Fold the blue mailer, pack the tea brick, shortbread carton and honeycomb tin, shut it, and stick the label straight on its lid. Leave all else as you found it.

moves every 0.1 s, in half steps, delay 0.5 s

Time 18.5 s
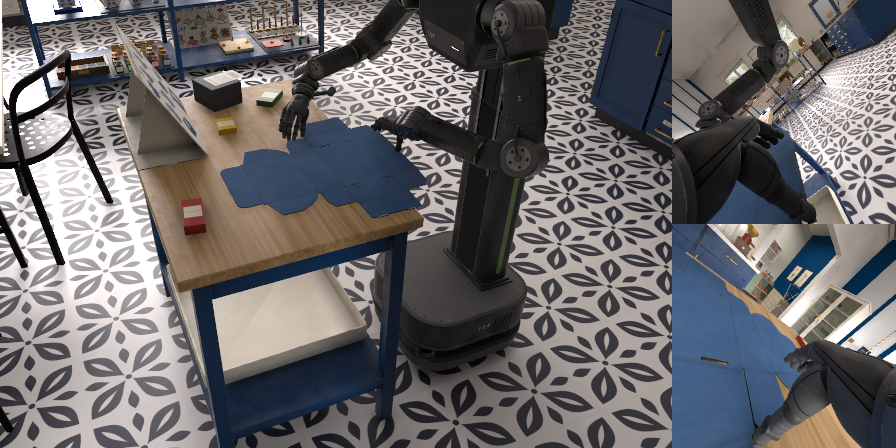C536 R471709648490593464475462411081t513490603i518589604m503590605r489590602l476588586e529673739 L538712647485593534538537415081t512510603i518411604m503410605r489410602l476412586e610680566

R451480542504474500500 L528470416496482497500
R434494558504464500500 L537492387493476495500
R427496563504460500500 L539500374491474495500
R425496565502460500500 L539504372491472493500e574394425
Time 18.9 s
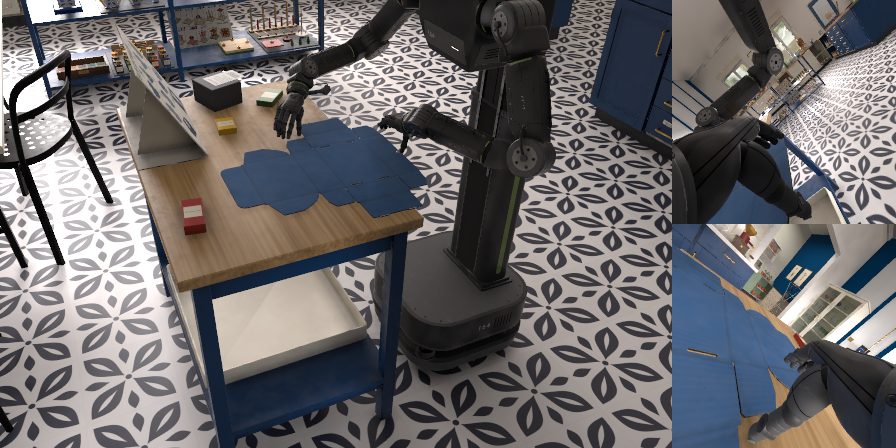C536 R467708649490593464475463411081t517490603i518589604m503590605r489590602l476588586e527672739 L543710648484593534538537415081t510507604i518411604m503410605r489410602l476412586e613679566

R431496561502462500500 L539504370489472493500e564382428
R453498544502472500500 L539504370491472493500e552368429
R477498523 L538504377491474495500
L528502412494482497500
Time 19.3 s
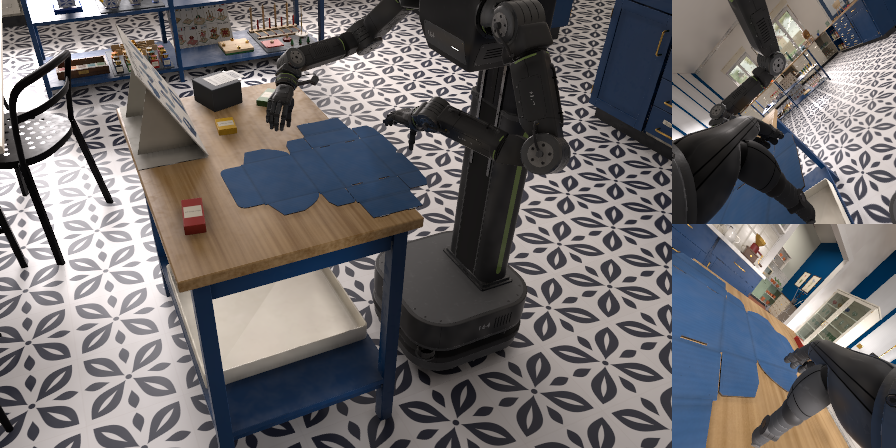C536 R460704655495593465486464408081t513489603i518589604m503590605r489590602l476588586e521668738 L547704637483594531545535418081t512510603i518411604m503410605r489410602l476412586e620672558

L516502452
hold
hold
hold
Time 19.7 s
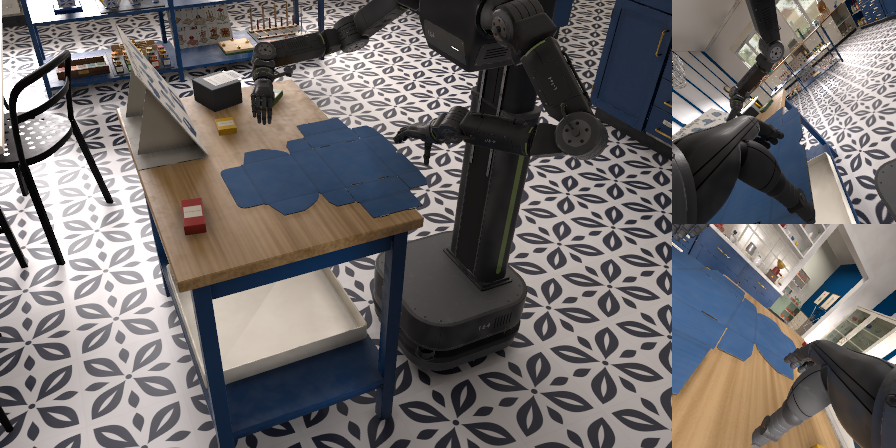C536 R449704665503594465506465407081t513489603i518589604m503590605r489590602l476588586e510664731 L553705615483596523560529425081t512510603i518411604m503410605r489410602l476412586e632653545

hold
hold
hold
L504500500
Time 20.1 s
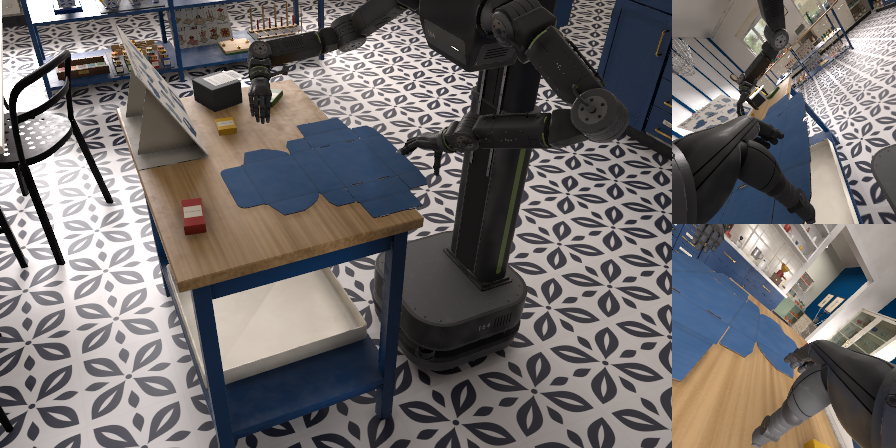C536 R448704666504594466508466406081t513489603i518589604m503590605r489590602l476588586e509663730 L556705604482596520566526429081t512510603i518411604m503410605r489410602l476412586e634640539

R502500502
hold
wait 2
Lt504498501i500498499
Lt529480501i501489495m500493499r500498499
